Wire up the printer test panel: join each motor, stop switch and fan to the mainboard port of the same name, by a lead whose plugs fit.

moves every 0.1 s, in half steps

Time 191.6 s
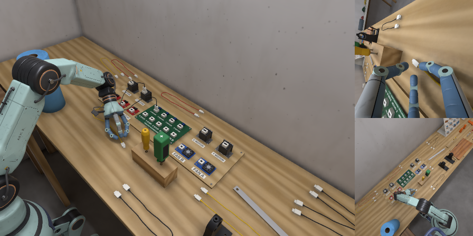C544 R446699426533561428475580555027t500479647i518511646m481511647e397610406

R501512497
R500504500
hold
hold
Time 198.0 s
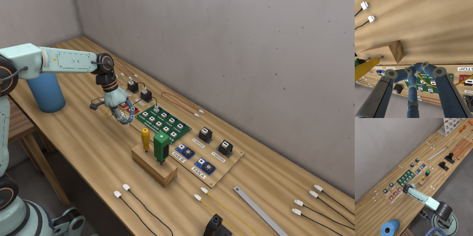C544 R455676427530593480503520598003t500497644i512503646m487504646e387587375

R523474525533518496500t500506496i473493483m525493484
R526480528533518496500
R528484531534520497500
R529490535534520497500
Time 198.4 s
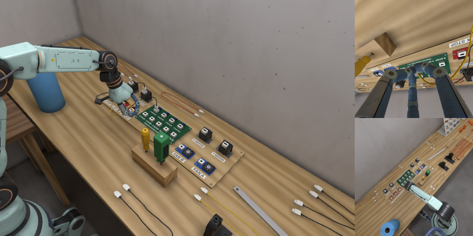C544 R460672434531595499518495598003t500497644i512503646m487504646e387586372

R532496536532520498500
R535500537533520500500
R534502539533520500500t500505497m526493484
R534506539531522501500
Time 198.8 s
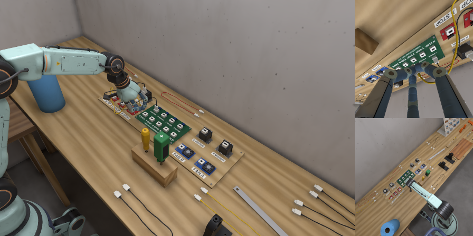C544 R468672443532593517533473590003t500497644i512503646m487504646e389587373

R534510539532522503500t500505498i473493482
R534516539532522503500
R532526536529524506500
R529538533528524507500
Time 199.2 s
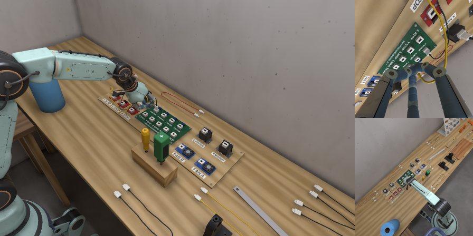C544 R475677451532589531549456575003t500497644i512503646m487504646e394590376

R521554526526524508500
R514562516521524508500
R506560508511516506500i472493482
R501550502
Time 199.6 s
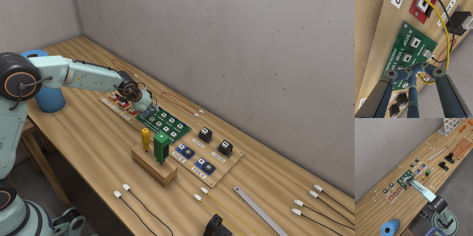C544 R477689455533587537561451562003t500497644i512503646m487504646e399593380

R500530500
hold
R500502500
hold
Rt500504497m527494483
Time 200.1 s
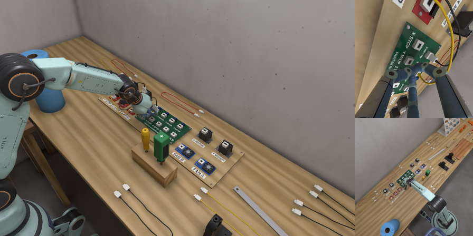C544 R477692455533587537561451562003t500497644i512503646m487504646e400594381

hold
hold
R498506501501500502500t500504498
R498510501499498503500i472493481
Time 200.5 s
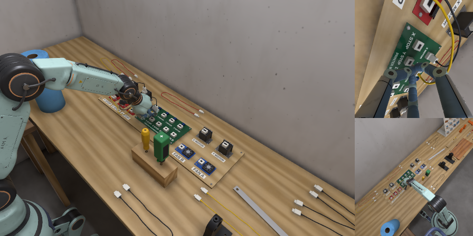C544 R477693455532587537562451562003t500497644i512503646m487504646e400595381

R500512500497498503500
R500512500
R500510500499500503500
R500506500
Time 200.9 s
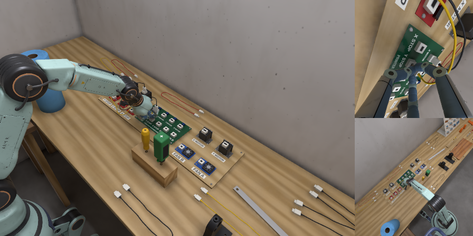C544 R477695455530588536562453563003t500497644i512503646m487504646e402596382

R500504500
R500506500
R500506500
R500508500
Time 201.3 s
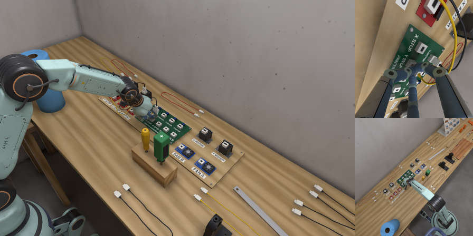C544 R477695455530588536562453563003t500497644i512503646m487504646e402596382

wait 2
Rm527493482
hold
R500504500
R500500500
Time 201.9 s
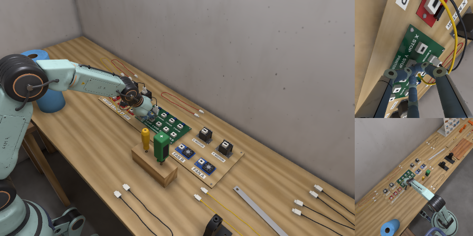C544 R477696455530588536562453563003t500497644i512503646m487504645e402596382

R500496500
hold
R500498500
hold
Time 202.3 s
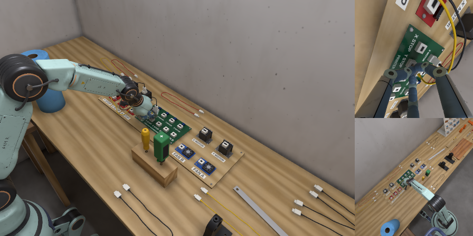C544 R477695455530588536562453563003t500497644i512503646m487504645e402596382

R500502500
R500504500
hold
R500506500
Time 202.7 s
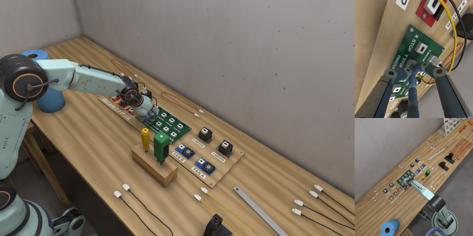C544 R477695455530588536562453563003t500497644i512503646m487504645e402596382

hold
R500506500
hold
hold
R500506500502500499500
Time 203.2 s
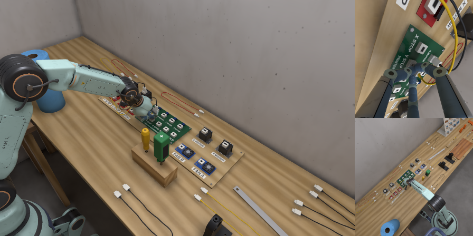C544 R477696454530588537562453563003t500497644i512503646m487504645e402596382

R499508498506500495500i471492481m528493482
R498510496507500492500
R501510502497500503500
R504508505486500513500
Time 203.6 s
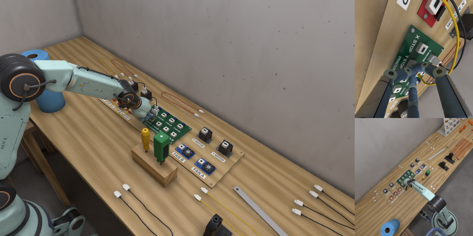C544 R477696454532586539561450561003t500497644i512503646m487504645e401595382

R503512503497500503500
R497514497511500490500
R499510498502500499500
R504508505486500513500
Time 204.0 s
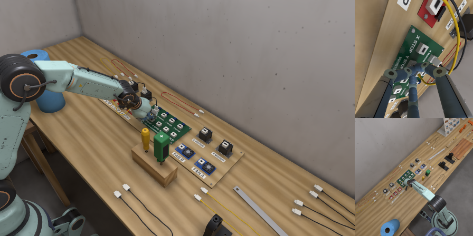C544 R477696454532586539561450561003t500497644i512503646m487504645e401595382

R504510505490500507500
R500512500503500497500
R498512496506500495500
hold
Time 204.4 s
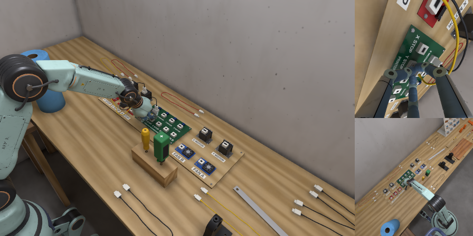C544 R477696454531587538561451562003t500497644i512503646m488504645e402596382

hold
R500510500500500500500
R500512500505500496500
R499514498507500492500
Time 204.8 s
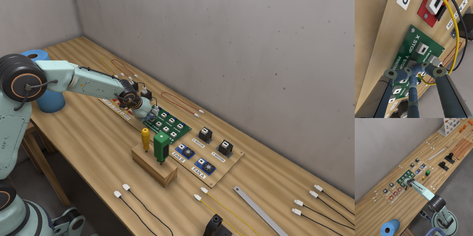C544 R477697454533586540560448561003t500497644i512503646m488504645e401595381

R501510502495500504500
R504508505485500516500
R503512503495500504500
R499514498510500489500
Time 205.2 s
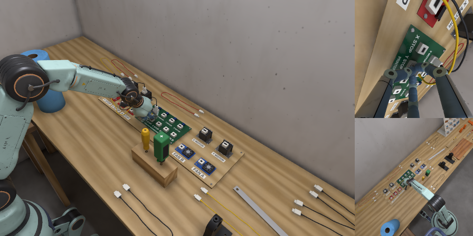C544 R477697454531587538561451562003t500497644i512504646m488504645e402596382

R500512500502500499500
R504508505486500513500
R504510505491500509500
R500512500503500497500
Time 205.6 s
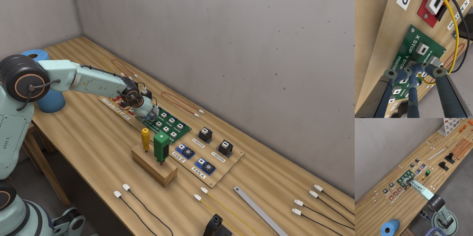C544 R477697455530588536562453563003t500497644i512503646m488504645e402596383

R498512496m528492482
hold
R503510501500500500500
hold
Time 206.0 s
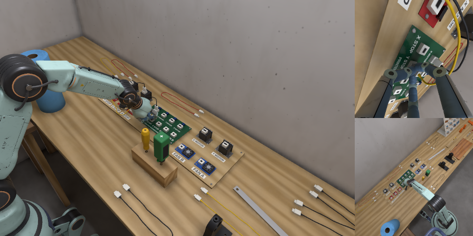C544 R477697454532586539561450562003t500497644i512503646m488504645e402596382

hold
R502512504495500504500
R503514503493500508500
R503514501497500503500
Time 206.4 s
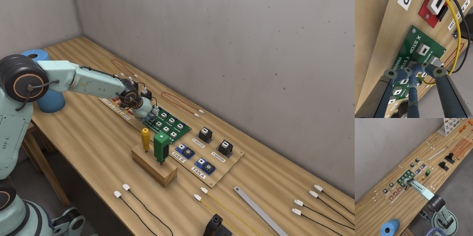C544 R477697454530588537562453563003t500497644i512503646m488504645e402596383

R500512500503500497500
R500506500503502497500
R501502502
R503498501500500500500
